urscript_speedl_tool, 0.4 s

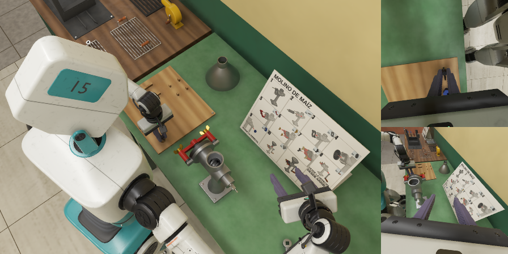R 184 940 343, -16 64 75, 98 0 21, 60. L -227 1252 643, 0 100 0, -79 0 -61, 14. Base. Camera 2096, -8 88 48, 100 9 0

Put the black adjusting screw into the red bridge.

speedl(in_tool([0.000, 0.000, 0.000, 0.00, 0.00, 0.00]), a=5) # right
rq_move(135) # right
speedl(in_tool([0.001, 0.000, -0.077, 0.00, 0.02, -0.02]), a=5) # left
rq_move(255) # left
set_base([0.000, 0.000, 0.000])
